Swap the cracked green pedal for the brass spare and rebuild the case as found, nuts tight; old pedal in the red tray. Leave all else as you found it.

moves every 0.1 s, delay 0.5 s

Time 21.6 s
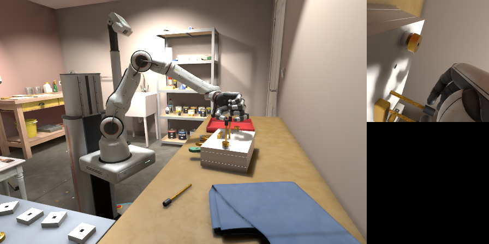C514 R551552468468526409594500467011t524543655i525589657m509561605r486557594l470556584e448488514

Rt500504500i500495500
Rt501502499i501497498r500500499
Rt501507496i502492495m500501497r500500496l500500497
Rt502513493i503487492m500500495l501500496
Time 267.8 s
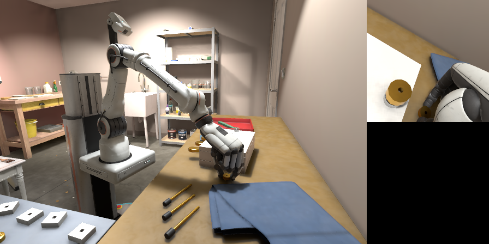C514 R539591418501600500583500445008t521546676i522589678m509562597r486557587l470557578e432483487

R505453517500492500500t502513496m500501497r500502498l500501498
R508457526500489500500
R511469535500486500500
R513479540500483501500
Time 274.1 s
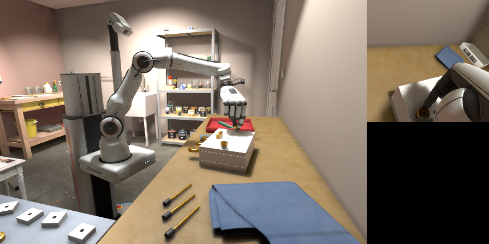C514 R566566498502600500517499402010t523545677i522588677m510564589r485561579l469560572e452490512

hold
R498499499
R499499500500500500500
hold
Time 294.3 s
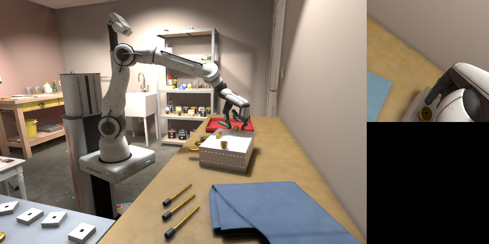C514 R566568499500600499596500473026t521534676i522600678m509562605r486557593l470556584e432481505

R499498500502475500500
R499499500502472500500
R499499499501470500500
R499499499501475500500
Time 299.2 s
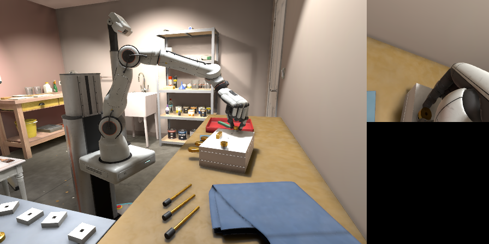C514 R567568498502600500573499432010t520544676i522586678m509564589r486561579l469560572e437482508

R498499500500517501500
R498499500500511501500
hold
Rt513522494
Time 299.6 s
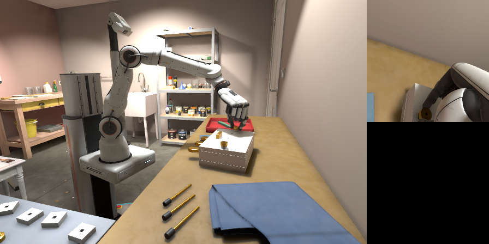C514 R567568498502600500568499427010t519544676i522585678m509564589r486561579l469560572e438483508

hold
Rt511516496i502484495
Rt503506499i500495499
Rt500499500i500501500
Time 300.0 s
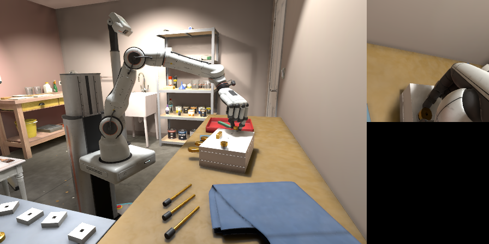C514 R567568498502600500554499416010t517544676i523586678m509564589r486561579l469560572e442484510

Rt500499500i500501500
Rt501498500i500501500
Rt501498500i499502500
Rt502494500i499507499m500499502r500499502l500499502
Rt503490500i499513499m500500503
Rt503492500m500498509r500497509l501497507
Rt502496500i499506500m500500508r500498506l502496506
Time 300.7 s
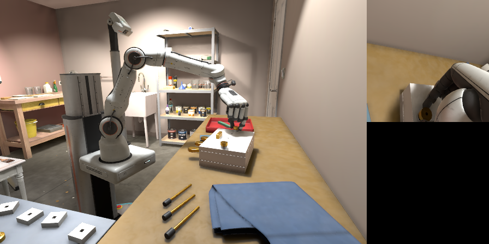C514 R567567498502600500554499416013t516542676i523588679m509564589r486561579l469560572e442485510

R499497500i499500500m500500509l501498507
R499490500m500499508r500500503l501499505
R499483500t501500500i500499500m500500503l500501504
R498481499m499500503r500500503l501500503
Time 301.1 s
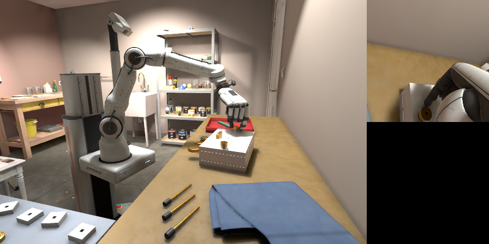C514 R566568498502600500553499415025t519535676i522598678m509564591r486560581l468559574e443485510

R499485499m499500502r500500503
R499491499r500500503
R499497500
Rm500500501r500499502
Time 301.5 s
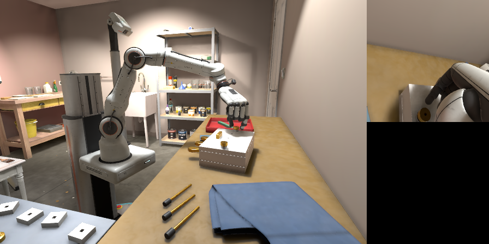C514 R567565498502600500553499415028t520533676i521601678m509562603r486558589l470555582e442485510

hold
hold
Rt500495502i499507502
Rt500481503i499522503
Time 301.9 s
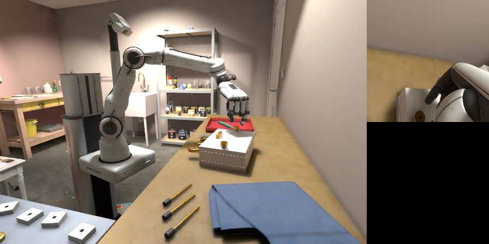C514 R567560498502600500553499415027t521532676i522601678m509562605r486558592l470555584e442484510

Rt500465501i500532501
Rt501461498i501538496
Rt501471496
Rt500485497
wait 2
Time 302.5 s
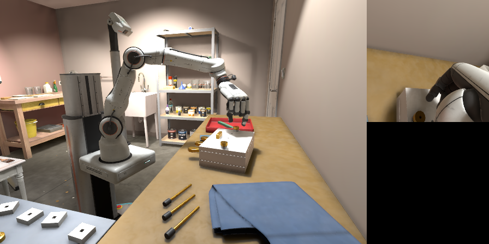C514 R567560498502600500553499415047t521520679i521616681m509562605r486557594l470555584e442484510

hold
R493495489t500503501i499491502
R487491477501499499500t500509502i499485502
R481492465501498499500t500511501i500484501
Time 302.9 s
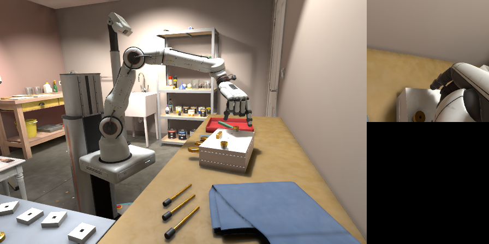C514 R567560498502600500553499415099t521484675i522648676m509562605r486557594l470555584e442484510

R476497458501497499500t500511501i500489500
R475500454502497498500t500510500i500490500
R474499452502497498500t500511500i500489500
R474499453501498498500t500510500i500489500
R474499453501498498500t500510499i500490499
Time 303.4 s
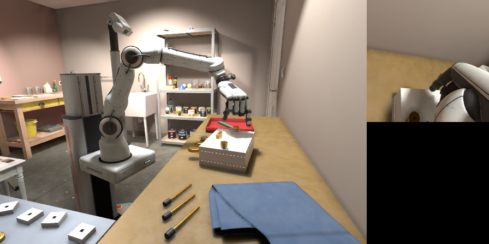C514 R564559494502600501554499416091t521488676i521639678m509562605r486557594l470555584e438483508

R474499454501497498500t500510500i500489491
R474499452500497499500t500510500i501488484
R474499452500498499500t500509498i502488481
R474499452501498498500t500510490i502490487
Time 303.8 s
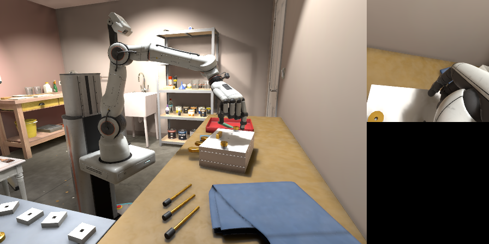C514 R554558475504600504558501418069t521502677i521623678m509562605r486557594l470555584e426479504

R474499453501497498500t501511483i502490494
R474500453501497499500t500508485i500498499
R474499453501498498500t501506487i501496500
R475499453500498498500t501509493i500498500
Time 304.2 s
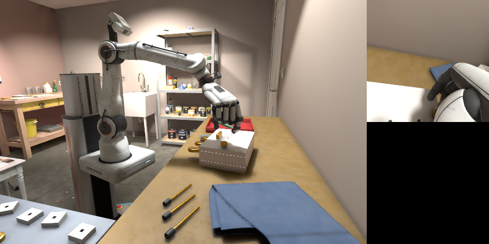C514 R543558454506600506562501421048t521515677i522607669m509562605r486557594l470555584e417478502

R475500454500497499500t499500501i500498499
R475500453501497499500t500503501i501494498m500500497r500501498l500500498
R474500452501498498500t501500499i500499500m500501500r499500500l500500501
R474500453501498498500t502503497m500500501r500500501l500500501
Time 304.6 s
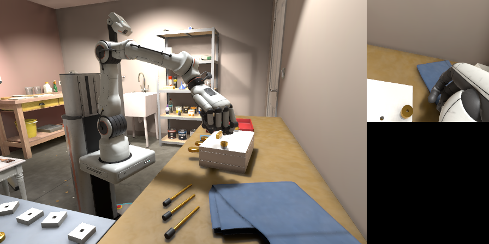C514 R532558433508599509565501424028t522529661i524595656m509562605r486557594l470555584e414478501

R474500453500497499500r500500501l500500501
R475500454500497499500t500502499i500499500
R474500453501497498500t500507498i501495498m500500498r500500498l500500498
R474501453501497498500t500503500i499500500m500501500r499500500l501500500
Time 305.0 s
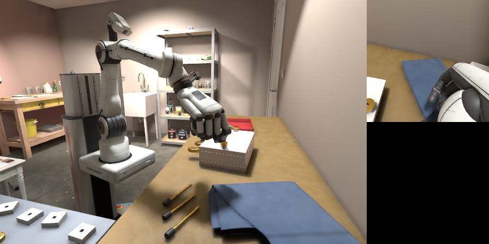C514 R522558412511599511568501427023t522533658i524593656m509562605r486557593l470555584e416478497

R474504454501498499500t500503499i500498499m500501500r500500499l501500500
R476508456501498499500t500500501i499502501r500500501
R477516458501498498500m500500501
R478525460500498498500
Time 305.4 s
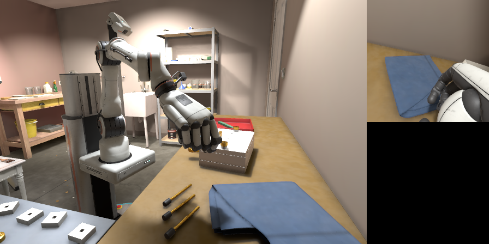C514 R511558392512598513572501430020t524536655i524593656m509561605r486557594l470555585e419480488

R482535467500498499500
R487541476500499499500
R491543484500499499500
R494539492
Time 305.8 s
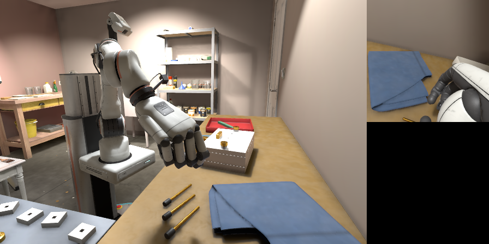C514 R500560372514598517575501433015t524541654i525591656m509562605r486557593l470555584e421485473

R497533497
R499525500
R500512501
hold
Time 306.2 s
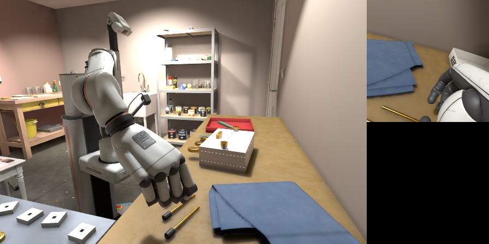C514 R492575357515597519577500436016t524540655i524593657m509562605r486557594l470555584e422492458

hold
hold
hold
hold
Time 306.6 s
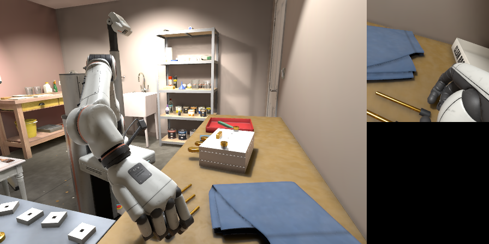C514 R490590354515597519577500437016t524540655i524593657m509562605r486557594l470555584e423496453

R500499502
hold
hold
hold
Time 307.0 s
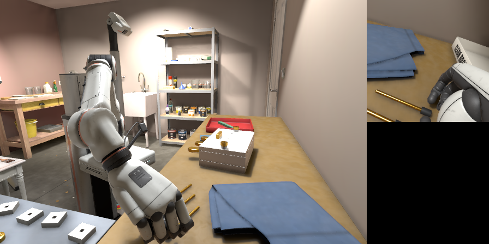C514 R490591354515597518577500436016t524540655i524593657m509562605r486557594l470555584e423496453

R503504499500497500500
R506510496500495500500
R505514497
R501513499
R499507501
hold
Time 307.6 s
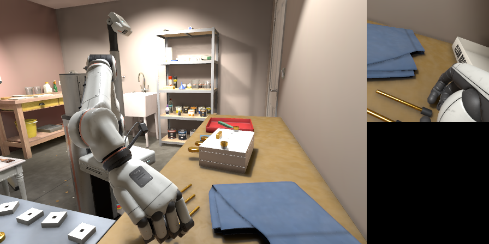C514 R491591354515597518577500436016t524540655i524593657m509562605r486557594l470555584e423496453

hold
Rt500503500i500498500
Rt500505500i500495500
hold
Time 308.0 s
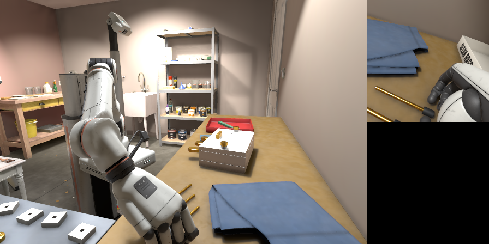C514 R492596352514597519580500440016t524540655i524593657m509562605r486557594l470555584e425500449

Ri500495500
Ri500495500
Rt500501500
Rt500502500i501495500
Rt500503500i501495500
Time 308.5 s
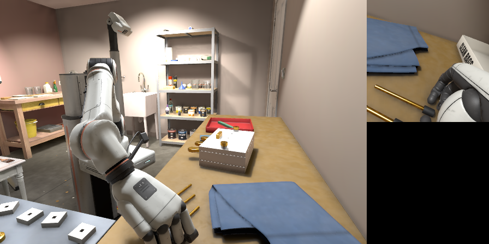C514 R492597352514597519580500440012t524543654i524591656m509562605r486557594l470555584e425500449

Rt500504500
Ri500495500
R500500501t500502499i500497498
Rt501509496i502490495m500500496r500501497l500501497
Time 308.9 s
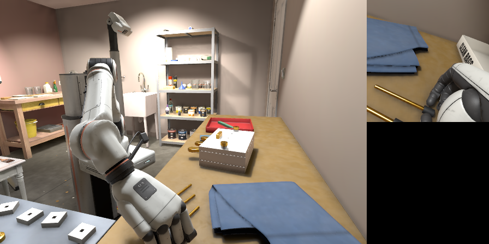C514 R492597352515597519580500440007t524546654i525585656m509562605r486557594l470555584e425500449

Rt502516492i503484490m500499495r500500496l501500496
Rt502518491i503483490r500500496l501500496
Rt502519492i503483491m500500495r500500496l501501496
Rm500500495r500500496l501501496
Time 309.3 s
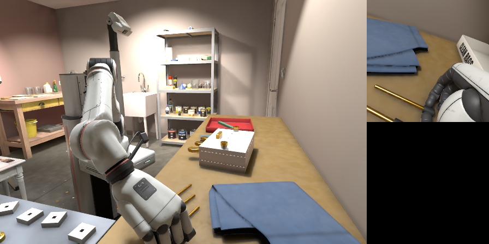C514 R492597352515597519580500440002t524548654i526581657m509562605r486557594l470555584e425500449

Rt502515494i502486493r500501496
Rt502510496i495491495m500500496r500501496l500501497
Rt504512495i496489494m500500496r500501496l500501497
R500497502t505515493i501485492m500500496r499501496l500501497
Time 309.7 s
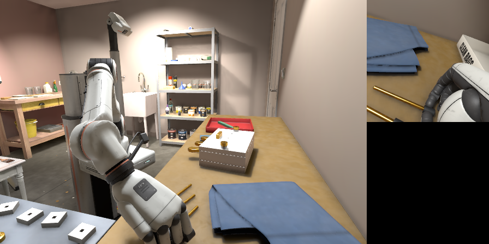C514 R492597352514597519580500440000t524550653i526579655m509561601r486557589l470556580e425500449

R501485504499499500500t505518492i503483491m500501496r499501497l500501497
R503471508t504517492i503484491r499501497
R510463520496499502500t503514494i502487493m500502498r500502498l499501498
R517463534493499504500t503514493i501486492m500502498
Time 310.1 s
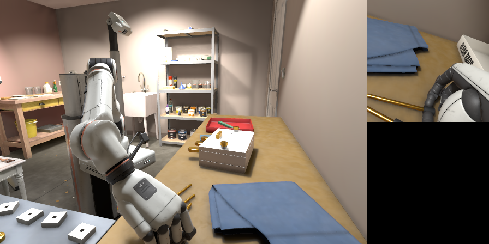C514 R492597352514597519580500440000t523550654i527579656m509561595r486558584l470557576e425500449

R521464541491499505500t503516492i500484490r500502499
R520466543491499505500t504518491i503483490
R520467543492498505500
R521466543492498504500
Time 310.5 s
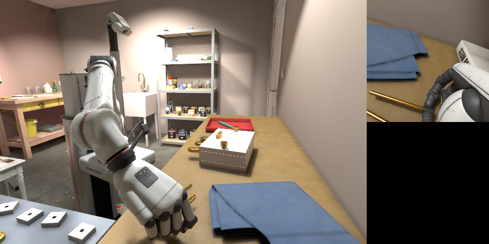C514 R493589355514597518580499440000t524550654i529579656m509562590r486559580l469559573e424497451

R521466543492498504500
R520468542492498505500
R521468542492498505500
R520468542493499504500
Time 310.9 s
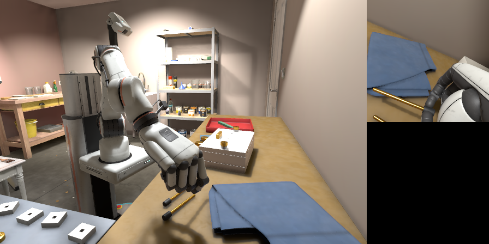C514 R502575371507600505581497442000t524550654i526579656m509564588r486561579l468559572e424486470

R521468542493499504500
R521468543492498505500
R521470544490498506500
R521473544488498507500
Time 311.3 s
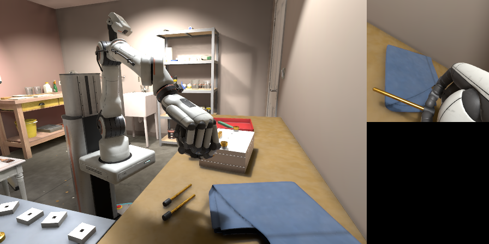C514 R511560389501600491583495444000t525550654i526579656m509564588r486561579l468559572e419480488

R520479541486497508500
R518484537484497509500
R515491532484497509500
R514495528484497509500
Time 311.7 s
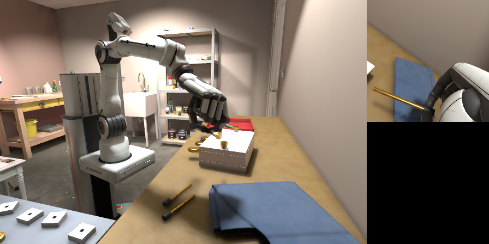C514 R520546407494597478584493447000t525550654i526579656m509564588r486561579l468559572e414478499

R512499525484497509500
R512499525483497509500
R511499524484498508500
R511499524484498509500
